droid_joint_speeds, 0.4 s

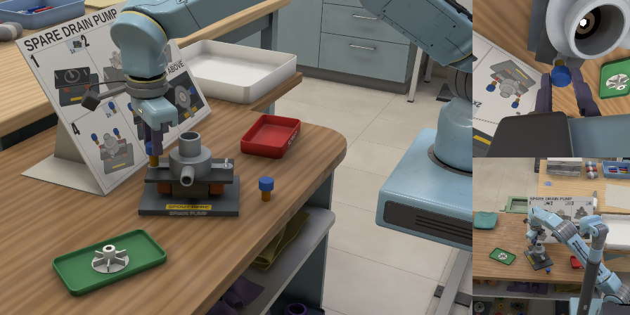R joints -57 51 -29 71 2 75 128, 527 423 107, 1 -1 -100, -85 53 -2, 26. Torso joints 507. Camera -48 1151 547, 43 -78 -46, -87 -49 1

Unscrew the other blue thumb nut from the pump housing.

[0.01, 0.00, 0.02, 0.00, -0.02, -0.01, -0.07, 1.00, 0.000]
